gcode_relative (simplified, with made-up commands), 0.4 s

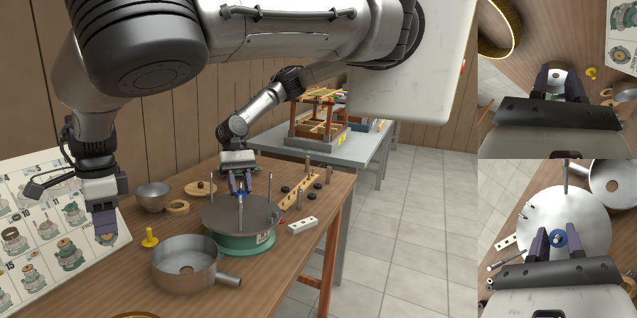R 336 139 145, -46 44 -77, 69 73 0, 31. L 423 484 189, 0 0 -100, 85 -52 0, 30. Base. Camera -71 789 505, 50 -79 -34, -84 -54 1

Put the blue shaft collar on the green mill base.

T1 G91 G1 X0.5 Y0.0 Z-10.0 A0.0 B0.0 C0.0 S0.0
